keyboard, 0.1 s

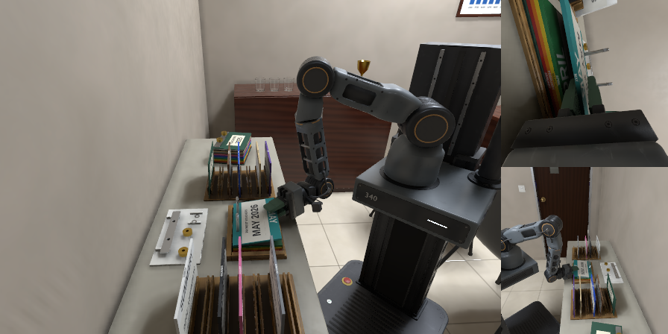R 54 513 695, -85 15 -50, -17 -99 -1, 14. Base. Camera 569, 0 46 89, 100 1 0

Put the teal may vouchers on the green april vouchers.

> d8 w5 x1
